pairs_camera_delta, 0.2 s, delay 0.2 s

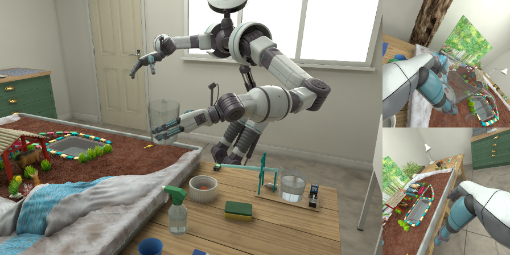R -287 -321 1642, -14 86 -48, -94 4 35, 119, tips 21 -14 152, 30 130 154, 6 130 155. L -93 -1 1042, -80 23 56, 47 -35 81, 102, tips 21 7 153, 29 -116 155, 5 -114 155. Camera 1381, 0 -94 -35

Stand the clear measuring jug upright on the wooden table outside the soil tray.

R: position x=+0 y=+0 z=+0 rotation rx=+0.0 ry=+0.0 rz=+0.1 thumb thumb_x=+0 thumb_y=+0 thumb_z=+0 | L: position x=+129 y=+28 z=-73 rotation rx=-2.7 ry=-3.2 rz=-2.1 grip=-15 thumb thumb_x=+2 thumb_y=-27 thumb_z=+3 index index_x=-1 index_y=+15 index_z=+1 middle middle_x=+0 middle_y=+9 middle_z=+0
